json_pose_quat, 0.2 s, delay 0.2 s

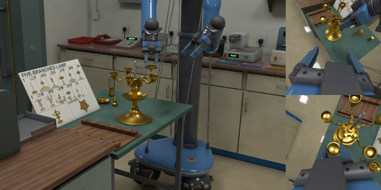R 567 107 268, 43 27 -86, 55 -84 1, 40. L 443 255 324, 56 -44 -71, -62 -78 -1, 94. Base. Camera 2198 1083 673, -81 -51 -28, -54 84 2
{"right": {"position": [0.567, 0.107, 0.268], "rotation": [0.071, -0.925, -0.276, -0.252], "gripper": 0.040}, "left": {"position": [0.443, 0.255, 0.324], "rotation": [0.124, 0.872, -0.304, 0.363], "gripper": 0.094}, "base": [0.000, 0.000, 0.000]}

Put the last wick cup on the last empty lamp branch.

{"right": {"position": [0.564, 0.107, 0.262], "rotation": [0.066, -0.921, -0.277, -0.265], "gripper": 0.030}, "left": {"position": [0.442, 0.255, 0.324]}}
